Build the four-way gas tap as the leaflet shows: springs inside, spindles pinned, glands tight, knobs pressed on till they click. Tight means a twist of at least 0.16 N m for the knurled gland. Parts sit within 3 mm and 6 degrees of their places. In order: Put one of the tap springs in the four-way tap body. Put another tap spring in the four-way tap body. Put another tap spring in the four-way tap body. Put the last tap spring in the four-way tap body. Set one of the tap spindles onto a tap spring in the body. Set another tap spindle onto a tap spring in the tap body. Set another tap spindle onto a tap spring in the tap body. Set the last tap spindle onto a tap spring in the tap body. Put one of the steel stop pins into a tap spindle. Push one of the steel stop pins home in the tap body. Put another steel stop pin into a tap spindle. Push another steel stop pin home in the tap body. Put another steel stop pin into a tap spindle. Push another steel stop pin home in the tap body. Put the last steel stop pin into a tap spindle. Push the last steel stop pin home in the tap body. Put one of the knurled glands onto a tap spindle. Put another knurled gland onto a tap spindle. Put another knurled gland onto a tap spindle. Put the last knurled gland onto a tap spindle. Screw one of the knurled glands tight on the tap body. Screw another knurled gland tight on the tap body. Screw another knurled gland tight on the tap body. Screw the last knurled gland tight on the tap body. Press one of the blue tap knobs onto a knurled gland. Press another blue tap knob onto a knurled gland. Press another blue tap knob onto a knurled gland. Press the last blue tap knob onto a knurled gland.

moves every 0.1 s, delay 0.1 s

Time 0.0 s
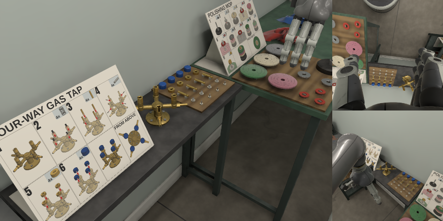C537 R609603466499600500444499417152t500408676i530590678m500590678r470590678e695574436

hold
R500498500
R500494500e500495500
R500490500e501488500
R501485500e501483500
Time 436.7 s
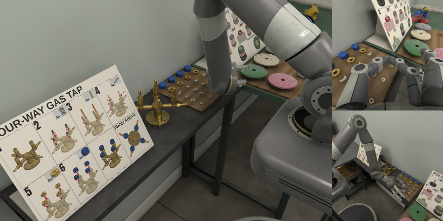C537 R560656522518546587598501480000t500488676i530594676m500510678r470595676e536528434

R479485489489499505500
R478486489489498505500
R479489490490497505500
R481491492492497504500
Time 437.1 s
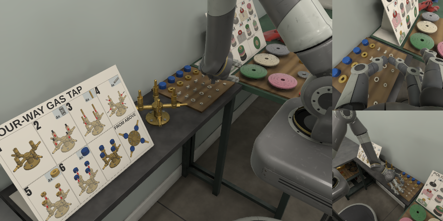C537 R550649516512561578598505482000t500488676i530594676m500510678r470595676e547514427

R485494493494497503500
R488496495495497502500
R493497497497498501500
R497499499
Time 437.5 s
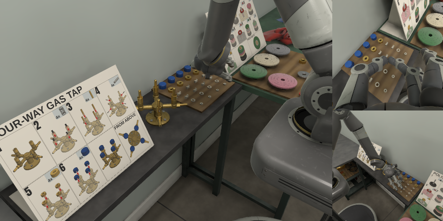C537 R543647513506568573599507485000t500488676i530594676m500510678r470595676e551510424

R499500500
hold
hold
R500500500499500500500
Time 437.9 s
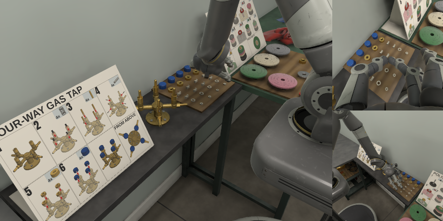C537 R543647513506568573599507486000t500488676i530594676m500510678r470595676e551510424

R499500500499500501500
R497501501498499501500
R494503502496499501500
R491503502495499502500
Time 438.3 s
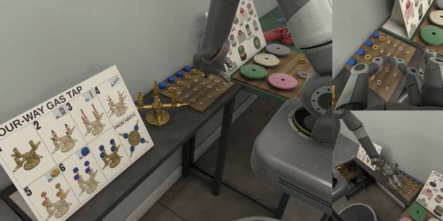C537 R541648514504571571599508486000t500488676i530594676m500510678r470595676e551510424

R489504502494498503500e500500501
R486503502493498504500
R484503502491497504500
R484502502490497504500e500500499
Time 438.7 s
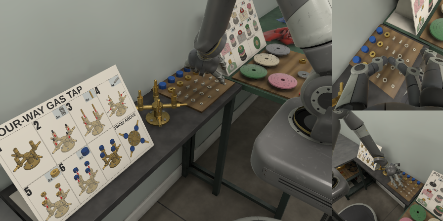C537 R535650514498578563599512488000t500488676i530594676m500510678r470595676e552510425

R483501501490497504500
R481499499490496504500
R482497500490495505500
R482495499490495505500
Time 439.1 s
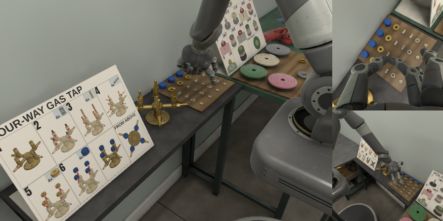C537 R527650514489586550598517492000t500488676i530594676m500510678r470595676e552510425

R483493498490495504500
R483492497490495504500
R486492497491496503500
R489492498492496503500
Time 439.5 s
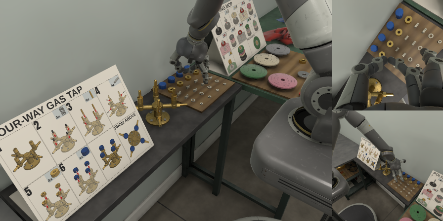C537 R520647513482592536598521495000t500488676i530594676m500510678r470595676e551510424

R489492496493496503500
R492492497494496502500e500500500
R494493498495497502500
R496496498497498501500
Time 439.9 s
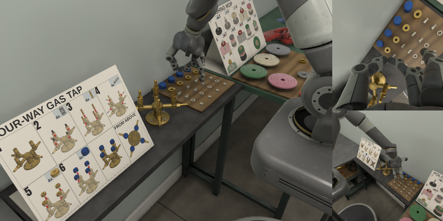C537 R516643511477594526597524498000t500488676i530594676m500510678r470595676e552510424

R498497499
R499498500499499501500
hold
R501500500500500500500
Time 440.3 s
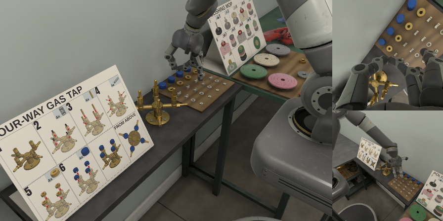C537 R515642511476594524597525500000t500488676i530594676m500510678r470595676e552510425

hold
R499500500
R497502500498499501500
R493504498495497502500
